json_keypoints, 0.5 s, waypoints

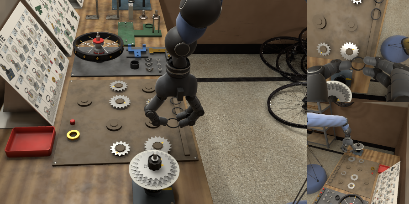R 588 -517 108, -2 -1 -100, -81 58 1, 29, tips 0 -28 158, 15 23 160, -15 24 160. Base. Camera 1137 -87 728, -58 -54 -62, -71 71 4
{"arm": {"points": [590.4, -516.0, 228.3, 607.9, -530.9, 108.0, 568.2, -502.5, 108.6], "thumb": [0.0, -27.6, 158.4], "index": [15.2, 23.4, 159.7], "middle": [-15.2, 23.9, 159.7]}, "base": [0.0, 0.0, 0.000]}

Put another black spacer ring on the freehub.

{"arm": {"points": [721.6, -453.7, 276.9, 735.1, -461.4, 156.7, 705.8, -444.6, 157.1], "thumb": [0.0, -24.8, 156.9], "index": [15.2, 21.4, 159.7], "middle": [-15.2, 21.7, 158.8]}}
